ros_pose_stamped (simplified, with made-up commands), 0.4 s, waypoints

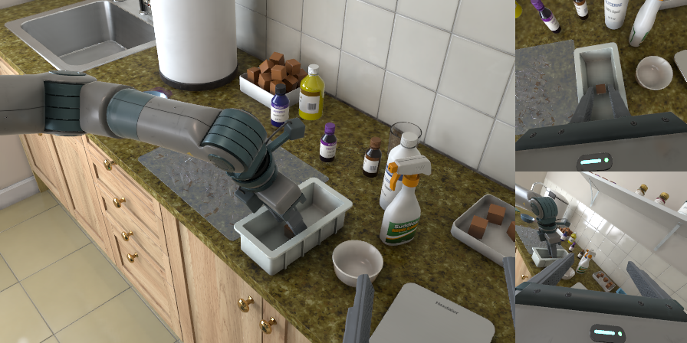R 546 -391 1070, 84 53 -7, 51 -75 42, 128. L 680 -76 833, 45 -2 -89, -4 -100 0, 35. Camera 203 -507 1476, 52 56 -64, 73 -68 0
right_pose: {position: {x: 0.5456, y: -0.3912, z: 1.0704}, orientation: {x: -0.642, y: -0.352, z: -0.680, w: 0.042}}
right_gripper: {position: 0.1280}
left_pose: {position: {x: 0.6803, y: -0.0761, z: 0.8326}, orientation: {x: 0.973, y: -0.019, z: 0.230, w: 0.004}}
left_gripper: {position: 0.0349}

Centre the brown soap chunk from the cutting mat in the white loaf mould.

right_pose: {position: {x: 0.5455, y: -0.3912, z: 1.0704}, orientation: {x: -0.641, y: -0.352, z: -0.680, w: 0.042}}
left_pose: {position: {x: 0.6567, y: -0.0750, z: 0.9172}, orientation: {x: 0.974, y: -0.016, z: 0.227, w: 0.001}}
left_gripper: {position: 0.0890}
